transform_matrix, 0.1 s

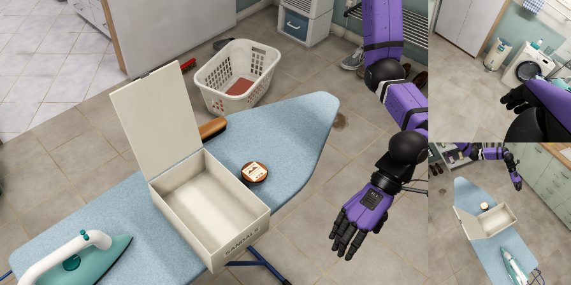R 494 409 985, 13 12 -98, 99 -5 12, 93, tips 15 -10 122, 21 103 119, 4 105 123, -13 105 119, -28 101 98. Base. Camera 988 539 1805, -41 -53 -74, -76 65 -5
matrix: 0.036 0.991 0.126 0.494 0.992 -0.051 0.119 0.409 0.124 0.121 -0.985 0.985; gripper: 0.093; thumb: 0.015 -0.010 0.122; index: 0.021 0.103 0.119; middle: 0.004 0.105 0.123; ring: -0.013 0.105 0.119; little: -0.028 0.101 0.098
base: 0.000 0.000 0.000

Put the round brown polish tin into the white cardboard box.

stay
